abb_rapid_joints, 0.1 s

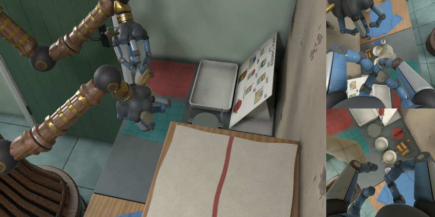R joints 8 35 -34 92 25 -95 115, 792 -1 1171, 33 27 -91, 17 -96 -22, 32, tips 0 -24 176, 34 0 132, 0 27 179, -34 0 132. L joints -4 26 19 105 37 -115 30, 722 173 1230, 27 -62 -74, -92 -40 0, 0, tips 0 6 176, 34 0 132, -1 -10 177, -34 0 132. Torso joints 621. Base. Camera 999 -806 2155, -13 65 -75, 99 13 -6
T_ROB_R: MoveAbsJ [8.4,35.0,-33.5,92.4,24.7,-95.5,114.8], vmax, fine, tool0;
T_ROB_R: g_MoveTo 31.8;
T_ROB_R: Set_thumb [0.0,-24.3,176.5];
T_ROB_R: Set_index [33.9,0.2,131.9];
T_ROB_R: Set_middle [0.1,27.1,178.6];
T_ROB_R: Set_ring [-34.1,-0.1,132.4];
T_ROB_L: MoveAbsJ [-4.5,26.0,19.3,104.9,37.4,-115.4,30.4], vmax, fine, tool0;
T_ROB_L: g_MoveTo 0.0;
T_ROB_L: Set_thumb [0.0,5.9,176.3];
T_ROB_L: Set_index [34.3,-0.1,131.8];
T_ROB_L: Set_middle [-1.0,-10.4,177.2];
T_ROB_L: Set_ring [-34.2,0.0,131.8];
Set_torso [621.2];
Set_base [0.0,0.0,0.0];

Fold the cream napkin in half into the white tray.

T_ROB_R: g_MoveTo 32.4;
T_ROB_R: Set_thumb [0.0,-24.9,177.3];
T_ROB_R: Set_index [34.0,0.2,131.8];
T_ROB_R: Set_middle [0.1,27.3,178.6];
T_ROB_R: Set_ring [-34.3,-0.2,132.4];
T_ROB_L: g_MoveTo 0.6;
T_ROB_L: Set_thumb [0.0,-0.9,172.0];
T_ROB_L: Set_index [34.4,-0.1,131.8];
T_ROB_L: Set_middle [0.1,0.1,170.8];
T_ROB_L: Set_ring [-34.6,0.0,132.5];
